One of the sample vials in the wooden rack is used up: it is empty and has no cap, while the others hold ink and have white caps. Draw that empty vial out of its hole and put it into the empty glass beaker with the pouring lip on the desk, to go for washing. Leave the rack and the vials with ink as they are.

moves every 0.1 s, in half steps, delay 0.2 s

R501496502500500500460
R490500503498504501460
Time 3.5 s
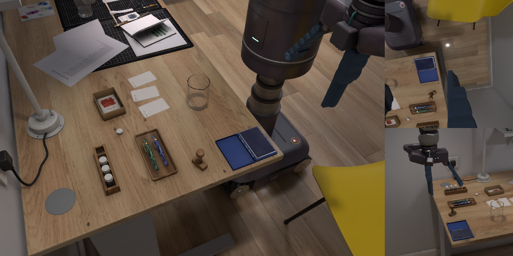C549 R569612364500600501542501409116e574506416

R473506505498510501460
R448512509496520502460
R424520510494530501460
R411522510492534502466
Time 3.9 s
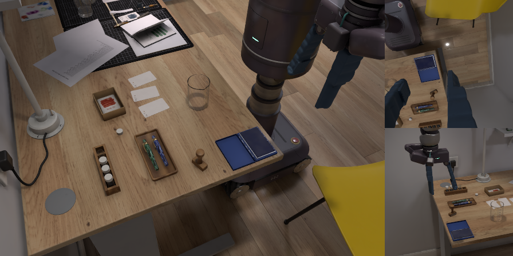C549 R563614365500600500534500406066e571506417

R406522505491534505500
R406524510494536505500
R403524509493538504500
R402524510491536505500
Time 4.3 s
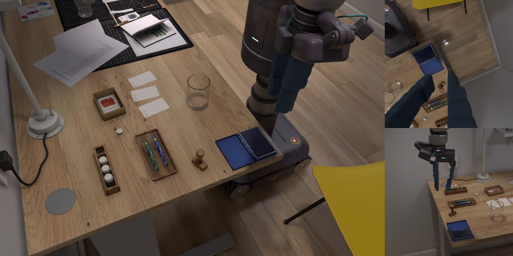C549 R543620366497600495508496400032e558509418

R404524511491536505500
R403524509491538505500
R403524507492536506500
R403524509492536506500
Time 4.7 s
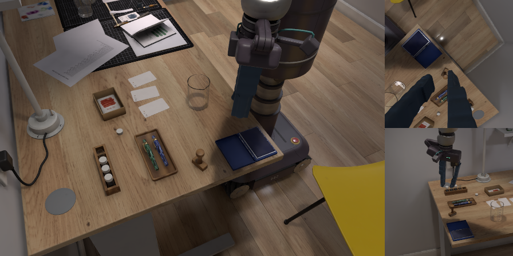C549 R521626368494599491480490402032e545513420

R403524509491536505500
R403522507491536505500
R401524508491538505500
R406526510493536504500
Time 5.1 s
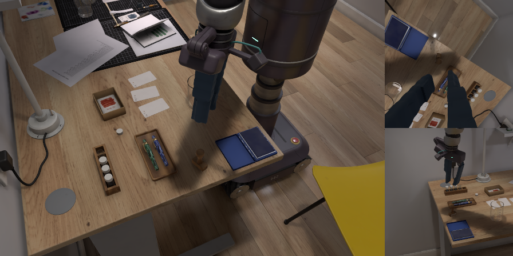C549 R500632370489599488455485412032e533519421

R405526513494536505500
R402524510492538506500
R403526509491538505500
R404530511491536505500
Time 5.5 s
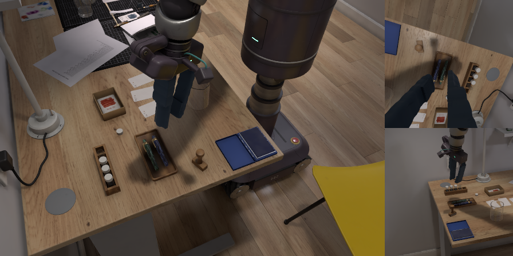C549 R479638371483598488433480429032e520527421

R405526508490536507500
R405528513492536506500
R404532511493532504500
R412530507493522504500
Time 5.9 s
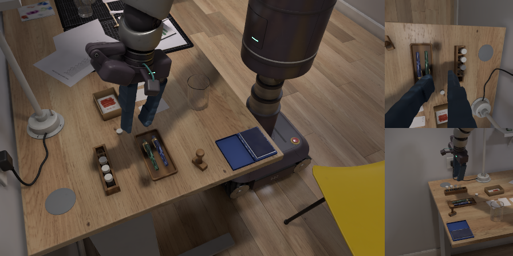C549 R455646374477597489415475454032e507538422

R420528505
R437522508
R460514505
R481506503
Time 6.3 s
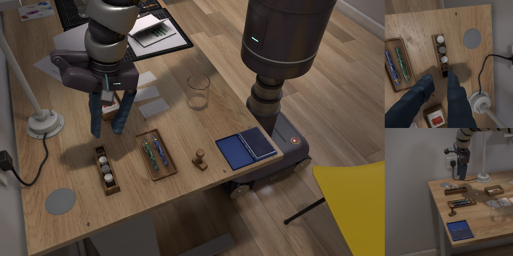C549 R440652375476596489412474460032e496552424

hold
hold
hold
hold
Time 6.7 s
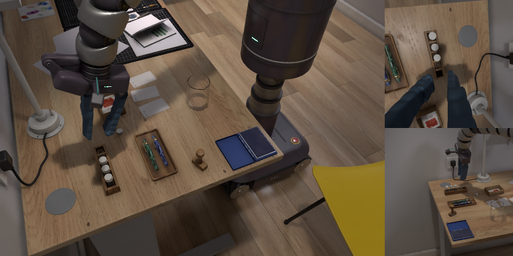C549 R438653375475596488412473460032e495554424

hold
hold
R502494504
hold
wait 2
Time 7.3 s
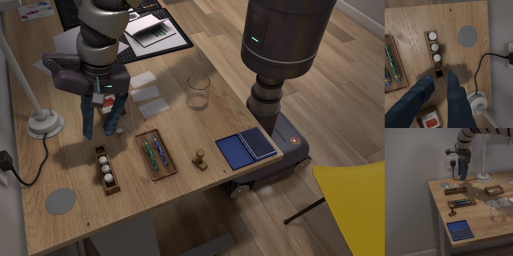C549 R438653375475596488413472460032e495553424

R500512500
R500532496
R499552494
R499560494
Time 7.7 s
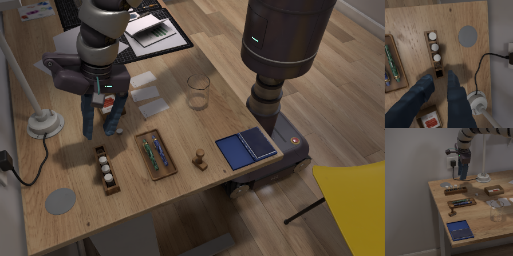C549 R438655375475596488412473460032e495557423

R498558496498498501500
R496544497
R498528501
R501516502
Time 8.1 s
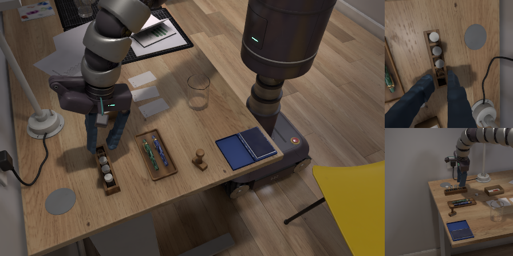C549 R437668374475596488413473460032e494569422

R507504505
R514498509
R514496509
hold
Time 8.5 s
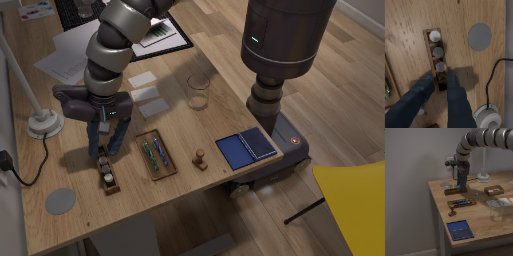C549 R438672374475596488413472460032e494569422

hold
hold
hold
R501496502500500500479
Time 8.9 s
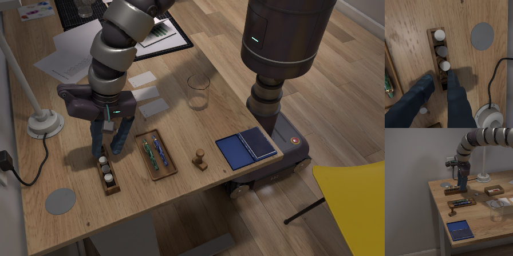C549 R439672374475596488413472460032e494568422

hold
hold
hold
hold
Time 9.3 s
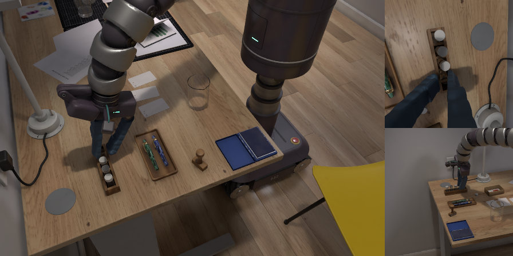C549 R439672374475596488413472459015e494568422

hold
R501492502500500500494
R501486502
R502474504
R505460504
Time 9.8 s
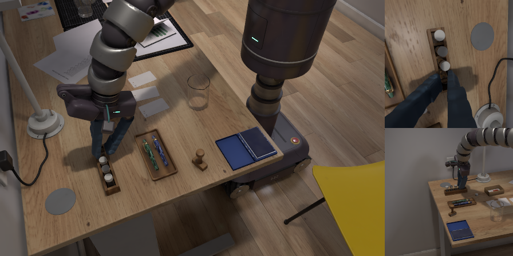C549 R439672374475596488413472459015e494567422

R508450507
R514444509
R513448507
R510458506
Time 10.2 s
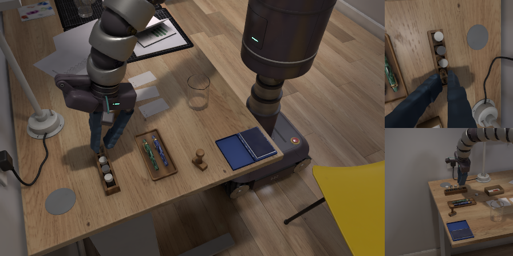C549 R441662375475596488413472460015e496557423

R508482507
hold
R501494502
hold
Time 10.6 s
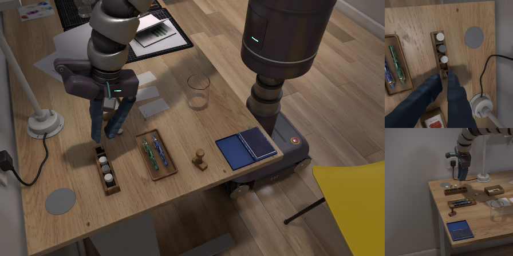C549 R442657376475596488413473459015e497552424

hold
R509488513
R521478523501500497500
R541462540502500495500
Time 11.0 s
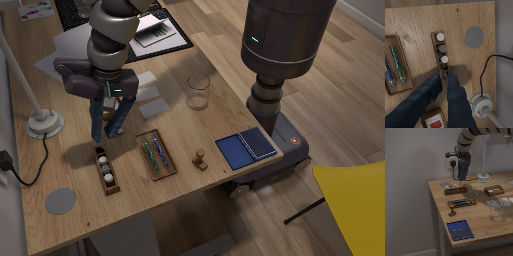C549 R442657376475596488413473459015e498551424

R559460558505500493500
R569458568506500490500
R573468573508500489500
R574474574506500490500
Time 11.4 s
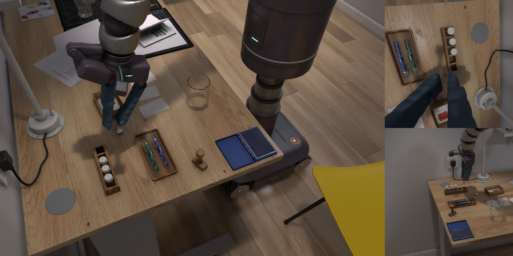C549 R452649386477597489412475459015e504535430

R576478574506500490500
R578486577507500487500
R577488575507500487500
R577492575508500489500
